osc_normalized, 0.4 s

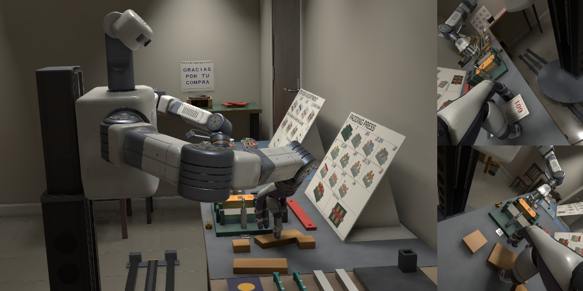R 414 -187 841, 0 0 -100, -31 95 0, 57, tips 15 11 125, 24 83 125, 6 84 125, -10 40 67, -22 39 60. L 316 262 814, 0 0 -100, 1 100 0, 59, tips 15 -10 124, 24 -83 125, 6 -83 125, -10 -40 66, -22 -39 60. Base. Camera 213 -1449 1328, 6 98 -21, 100 -7 -3

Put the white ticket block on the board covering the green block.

[0.000, 0.000, 0.000, 0.000, 0.000, 0.000, -0.20, 0.000, 0.000, 0.000, 0.000, 0.000, 0.000, 0.000, 0.000, 0.000, 0.000, 0.000, 0.000, 0.000, 0.000, 0.000, 0.000, 0.000, 0.000, 0.000, 0.000, 0.000, -0.02, 0.000, -0.034, 0.000, 0.000, 0.035, 0.000, 0.000, 0.034, -0.002, 0.000, 0.000, 0.000, 0.000, 0.000, 0.000, 0.000, 0.000, 0.000]
